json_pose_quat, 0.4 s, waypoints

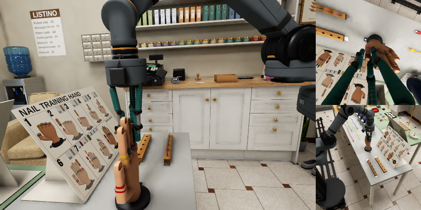R 612 161 936, 1 -1 -100, -93 36 -1, 25. Base. Camera 409 575 1127, 28 -93 -24, -96 -28 -4
{"arm": {"position": [0.612, 0.161, 0.936], "rotation": [0.000, 0.565, -0.825, 0.007], "gripper": 0.025}, "base": [0.000, 0.000, 0.000]}

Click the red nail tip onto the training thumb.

{"arm": {"position": [0.611, 0.156, 0.989], "rotation": [0.002, 0.536, -0.844, 0.004]}}
